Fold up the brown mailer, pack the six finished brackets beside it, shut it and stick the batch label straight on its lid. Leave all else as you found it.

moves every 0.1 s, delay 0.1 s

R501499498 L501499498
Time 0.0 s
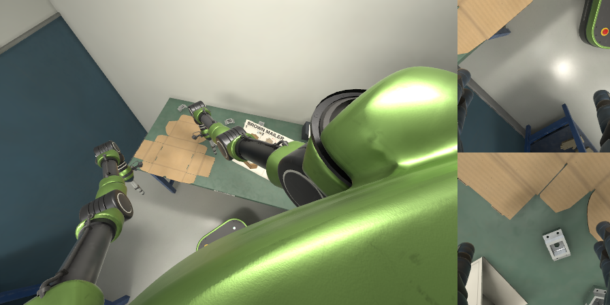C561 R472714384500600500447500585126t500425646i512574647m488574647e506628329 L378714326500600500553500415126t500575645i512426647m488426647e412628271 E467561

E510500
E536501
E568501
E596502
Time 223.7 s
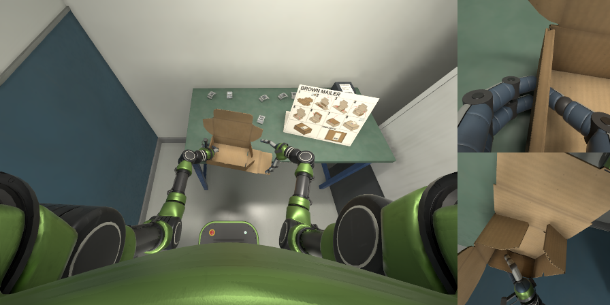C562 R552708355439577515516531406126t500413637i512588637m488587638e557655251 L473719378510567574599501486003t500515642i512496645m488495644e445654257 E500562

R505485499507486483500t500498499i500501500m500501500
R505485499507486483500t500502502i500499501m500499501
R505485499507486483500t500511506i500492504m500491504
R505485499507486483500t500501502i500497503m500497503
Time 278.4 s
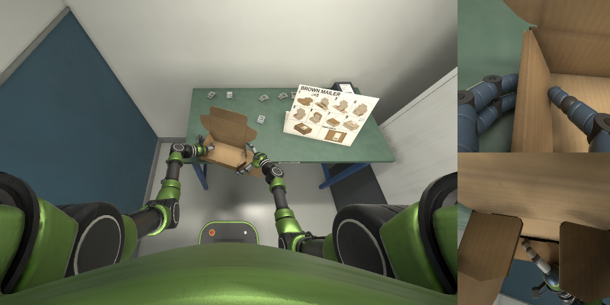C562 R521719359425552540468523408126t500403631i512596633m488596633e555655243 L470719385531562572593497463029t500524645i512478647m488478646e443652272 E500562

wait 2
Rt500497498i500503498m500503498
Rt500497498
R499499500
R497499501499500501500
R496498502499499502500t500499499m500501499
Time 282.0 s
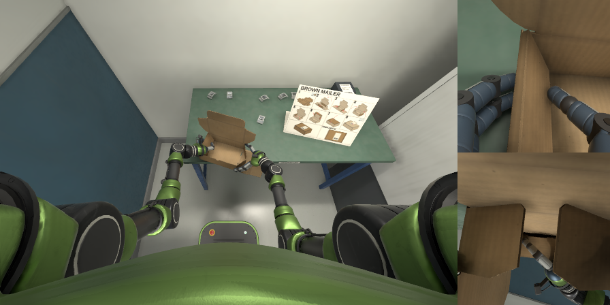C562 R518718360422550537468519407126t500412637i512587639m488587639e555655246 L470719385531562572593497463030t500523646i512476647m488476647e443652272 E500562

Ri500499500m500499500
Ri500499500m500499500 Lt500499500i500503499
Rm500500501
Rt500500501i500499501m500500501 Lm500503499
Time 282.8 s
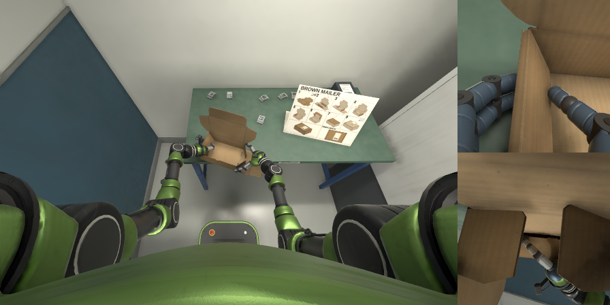C562 R518718360422550537468518407126t500409636i512589637m488590638e555655246 L470719385533561572592494462030t500524646i512477646m488477647e442651273 E500562

L499499500t500499499
L499501499i500504499m500504499
L500503499500500499500
L500504499
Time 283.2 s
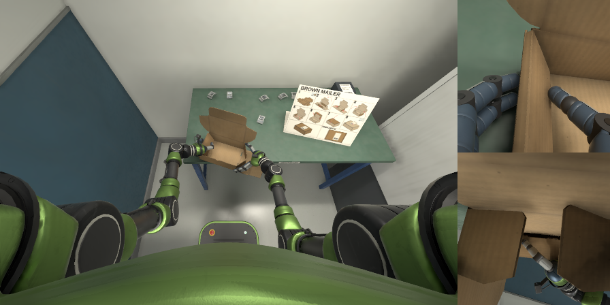C562 R518718360422550537468519407126t500409636i512589637m488590638e555655246 L469719385535561571592490463030t500524645i512478647m488477647e442651273 E500562

hold
Li500502500
R499500500501500499500 Lt500499500
hold
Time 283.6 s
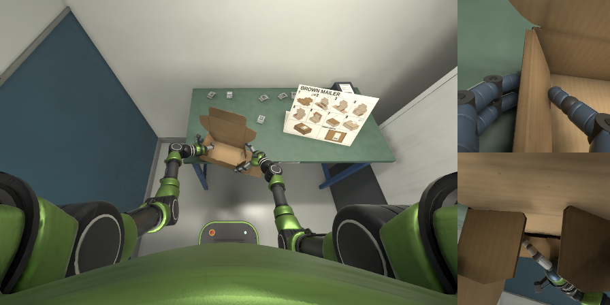C562 R518718360422550537468519407126t500409636i512589637m488590638e555655246 L469719385535562570592490463029t500524645i512478646m488477646e442651274 E500562

R499501499501500498500
R500501499502500498500
R500501499502500497500
hold
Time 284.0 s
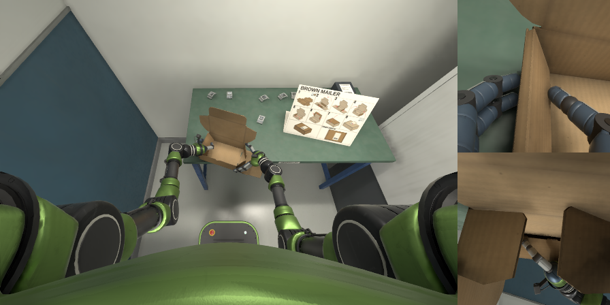C562 R518719360423551538468520407126t500409636i512589637m488590638e555655246 L469719385535562570592490463029t500524645i512478647m488477646e442651274 E500562

R499500499 Li500501499
Lm500504500
Lt500499501
hold
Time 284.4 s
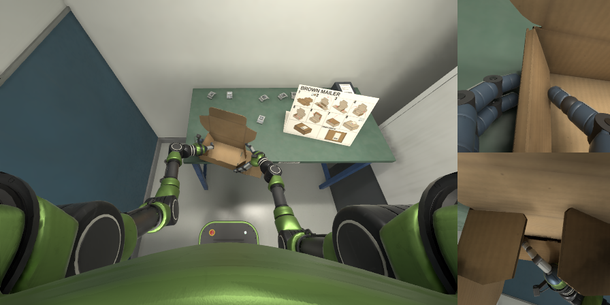C562 R518719360423552538468521408126t500409636i512589637m488590638e555655246 L469719385535562570592490463029t500524645i512478646m488477647e442651274 E500562

hold
Lt500499500i500501500
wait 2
L500503499502501498500t500499499
L500504499
L500505499i500501500m500503499
L500506499503501498500
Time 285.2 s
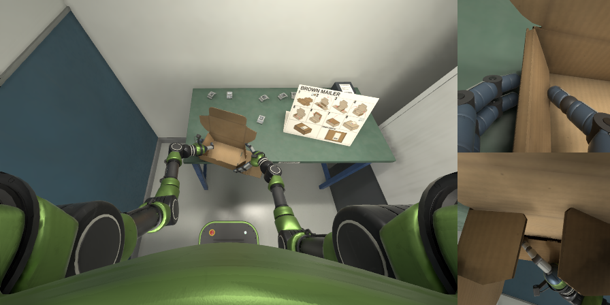C562 R518719360423552538468521408126t500409636i512588638m488590638e555655246 L469719385535562570592490463029t500523646i512478646m488478647e442651275 E500562

hold
hold
Li500501500m500503499
Li500501500
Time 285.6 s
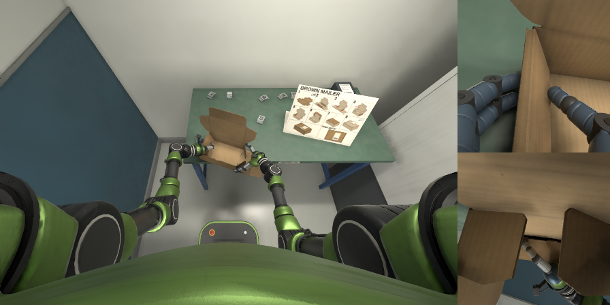C562 R518719360423552538468521408126t500409636i512588638m488589638e555655246 L469720386535562570593490463029t500523645i512478647m488478647e442651275 E500562

Li500501500
Lt500500499i500500501
Li500499500
Li500500499
Li500500499
Lt500499501
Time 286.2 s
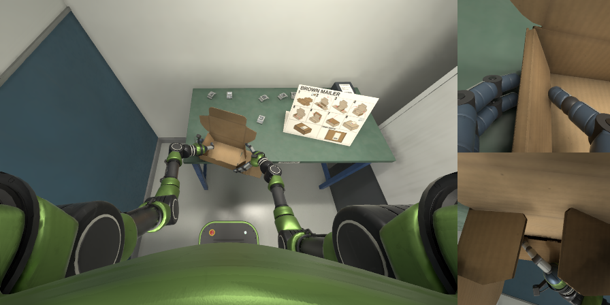C562 R518719360423552538468521408126t500409636i512588638m488589638e555655246 L469720386535562570593490463030t500524645i512477646m488477647e442651275 E500562

Lt500498500i500502500
Lt500494499i500506499m500506499
Lt500490497i500508498m500509498
Lt500493498i500506499m500507498
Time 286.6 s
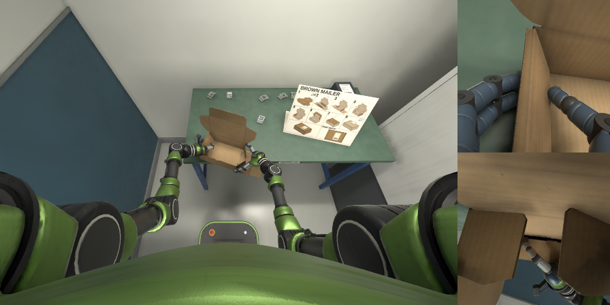C562 R518719360423552538468521408126t500409636i512588638m488589638e555655246 L469720386535562570593490463027t500522645i512479646m488478647e442651275 E500562

Lt500497499m500506499
Lt500501500i500503499m500504499
Rt500501500i500499500m500499500 Lt500502501i500502500
R500499500t500501500i500499500m500499500 Lt500503501m500503500
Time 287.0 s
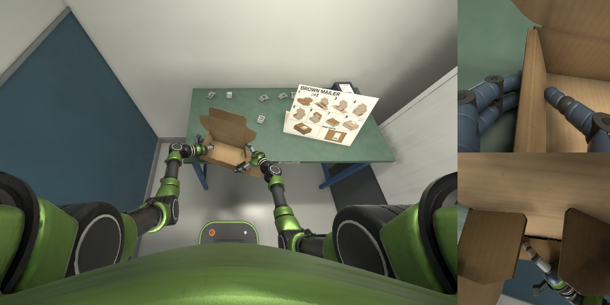C562 R518719360423552538468521408126t500409636i512588638m488589638e555655246 L469720386534562571593490464024t500520644i512479646m488478647e442651275 E500562

R501499499t500499499i500501499m500501499 Li500501500m500502500
R502498499t500497498i500503498m500503498
R504498498501499499500m500503498 Lt500501500
R508497497t500496497i500505497m500504497
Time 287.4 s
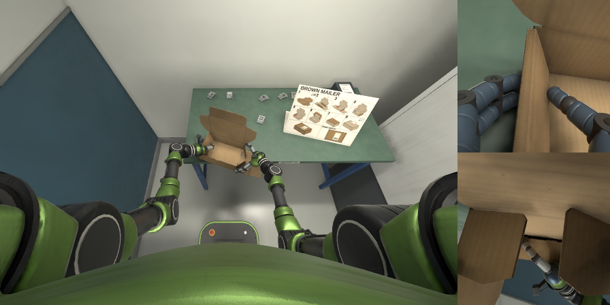C562 R519718360423552538468521408126t500407634i512590636m488591636e555655245 L469720386534562571593490464027t500523645i512479647m488478647e442651275 E500562

R512496494t500493495i500509495m500509494 Li500501499m500502499
R517494492t500495496i500510494m500507495
R518493490501501500500t500501500i500502499m500501499 Li500501500
R513493491501502501500t500503502i500497502 L501504498
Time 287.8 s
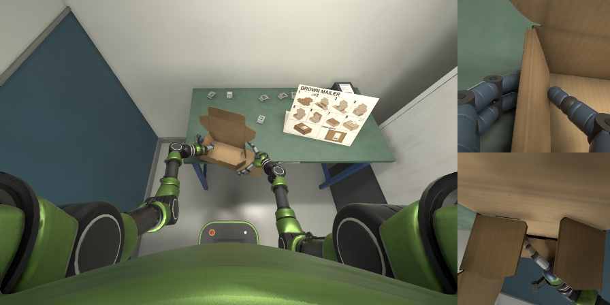C562 R523717358424552538469522407126t500402630i512599631m488598631e555655243 L469720386535562570592490463028t500523645i512478646m488478647e442651275 E500562

R506493492501503502500t500505503m500494503 L501502498t500499500i500502500m500503500
R501493493501503502500i500496502m500495503 L500501498
R499493493501504502500t500505504i500496501m500495503 L500501498
R499492493501504502500i500496502m500496503 L500501499m500502499
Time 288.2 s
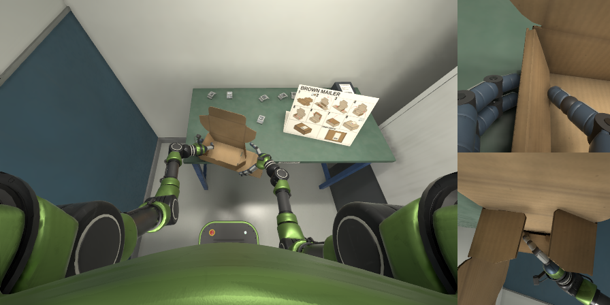C562 R526715355424550541465522409126t500407633i512594634m488593634e554654239 L469719385535562570592490463028t500523645i512478647m488478647e442651275 E500562

R499493492501504502500t500504504i500496503m500496503 Li500501500
R500492493501504502500t500504503i500495504m500495504 Lt500499500
R500493493501503502500t500506504i500494504m500495504 Lt500500501
R500493493501503502500i500494505m500495504 Lt500501500m500502500
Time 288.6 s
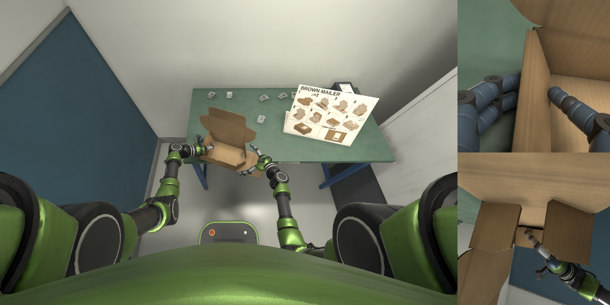C562 R525712353425548545461522411126t500412638i512589637m488588638e554654234 L469719385536561571592489463029t500524645i512478647m488478647e442651274 E500562

R499493493501503502500t500507504i500495502m500495502
R499493493501504502500t500502501i500498501m500497502
R498494494501503502500t500505503i500494504m500494504 Lt500499500
R495496497i500497502m500496502
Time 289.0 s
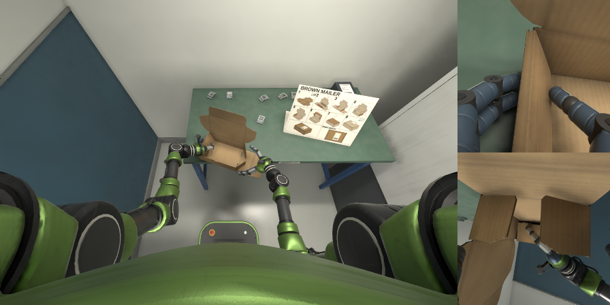C562 R525710351426546549457522413126t500417641i512584640m488583641e554653230 L469719385536561571592489463030t500525645i512478647m488478647e442651275 E500562

R491498499501501501500i500496502m500494503
R489499501t500504502i500495503m500495502
R488499501t500504502m500497502
R488499501t500504502m500497502
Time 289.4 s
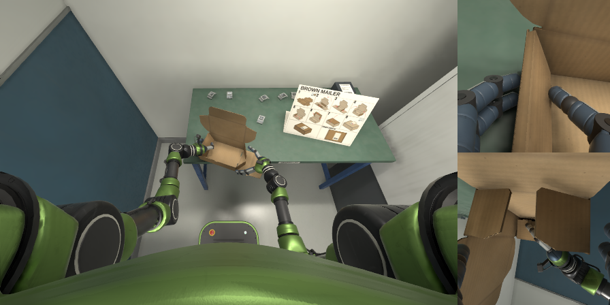C562 R522709351426545550455522413126t500422643i512579644m488577645e555653229 L469719385536561571592489463029t500524646i512478647m488478647e442651275 E500562

R490499501i500495503m500497502
R493500501t500506502i500497501m500499500
Rt500510504i500494503m500495502
Rt500501500i500498500m500499500
